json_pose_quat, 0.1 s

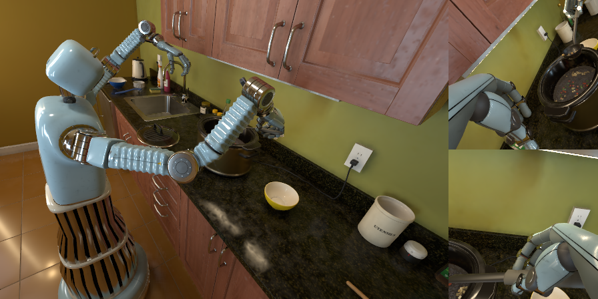R 606 -410 334, -3 50 -86, 97 -19 -15, 12, tips 16 74 126, 25 105 127, 6 99 126, -11 97 121, -28 100 106. L 555 189 409, 0 0 -100, -71 71 0, 46, tips 16 -58 127, 25 -120 127, 6 -121 127, -11 -121 123, -27 -124 106. Camera 25 -849 652, 58 63 -52, 78 -61 13
{"right": {"position": [0.606, -0.410, 0.334], "rotation": [0.216, -0.758, -0.598, -0.148], "gripper": 0.012, "thumb": [0.016, 0.074, 0.126], "index": [0.025, 0.105, 0.127], "middle": [0.006, 0.099, 0.126], "ring": [-0.011, 0.097, 0.121], "little": [-0.028, 0.100, 0.106]}, "left": {"position": [0.555, 0.189, 0.409], "rotation": [0.001, 0.383, -0.924, 0.000], "gripper": 0.046, "thumb": [0.016, -0.058, 0.127], "index": [0.025, -0.120, 0.127], "middle": [0.006, -0.121, 0.127], "ring": [-0.011, -0.121, 0.123], "little": [-0.027, -0.124, 0.106]}}

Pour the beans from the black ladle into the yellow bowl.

{"right": {"position": [0.605, -0.411, 0.334], "rotation": [0.221, -0.758, -0.593, -0.155], "gripper": 0.000, "thumb": [0.018, 0.086, 0.121], "index": [0.023, 0.092, 0.123], "middle": [0.006, 0.098, 0.125]}, "left": {"position": [0.555, 0.190, 0.409]}}
